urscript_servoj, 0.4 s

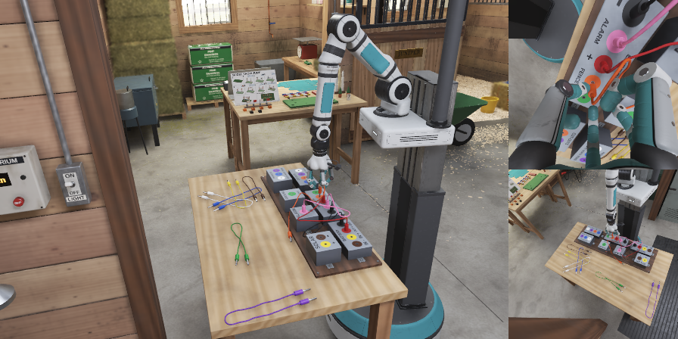R joints -15 37 136 1 7 29, 380 86 105, 0 0 -100, 97 -25 0, 34, tips 0 -22 149, 26 -8 108, 15 21 147, -15 21 148, -26 -8 108. Torso joints 882. Base. Camera 668 1577 891, 0 -91 -42, -100 3 -5
servoj([-0.2581, 0.6511, 2.3745, 0.0166, 0.1180, 0.4986])
rq_move(201)
set_thumb([0.000, -0.022, 0.149])
set_index([0.026, -0.008, 0.108])
set_middle([0.015, 0.021, 0.147])
set_ring([-0.015, 0.021, 0.148])
set_little([-0.026, -0.008, 0.108])
set_torso([0.882])
set_base([0.000, 0.000, 0.0000])

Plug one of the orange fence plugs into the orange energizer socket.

rq_move(240)
set_thumb([0.000, -0.010, 0.147])
set_middle([0.008, 0.011, 0.148])
set_ring([-0.007, 0.010, 0.146])
set_base([0.000, 0.000, 0.0001])
